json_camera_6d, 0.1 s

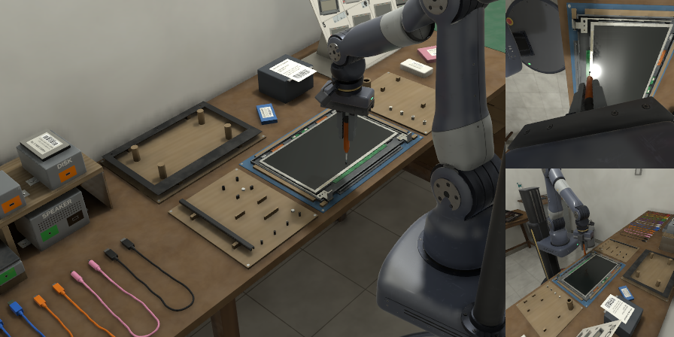R 217 -81 1563, 7 79 61, -88 -23 41, 13. Camera 1816, -7 -79 -60
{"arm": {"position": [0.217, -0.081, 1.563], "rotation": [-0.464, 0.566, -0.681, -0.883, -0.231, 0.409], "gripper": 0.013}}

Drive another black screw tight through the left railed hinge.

{"arm": {"position": [0.192, -0.059, 1.538], "rotation": [-0.023, 0.604, -0.796, -0.997, 0.042, 0.061], "gripper": 0.000}}
